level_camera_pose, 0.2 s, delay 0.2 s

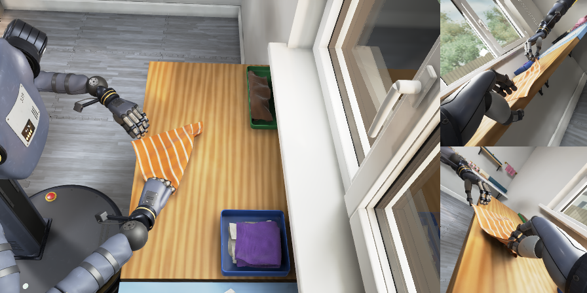R -129 1043 598, 14 84 53, 22 -54 81, 0, tips 18 49 123, 21 61 125, 4 49 125, -12 52 120, -28 52 109. L -227 1077 831, 52 71 -48, -52 70 49, 43, tips 15 -18 124, 21 -76 125, 4 -75 125, -12 -76 122, -27 -78 109. Base. Camera 1846, 4 80 59, 100 -5 0
R468761399514584553522446581000t500500500i500500500m500500500r500500500l500500500 L443769458552571452448570549043t500500500i500500500m500500500r500500500l500500500 B500500500

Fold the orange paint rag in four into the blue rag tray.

Rt499514493i499491497m501495498 L443772453560570461442571539035t501495499i500502500m500501500r500502500l500501500
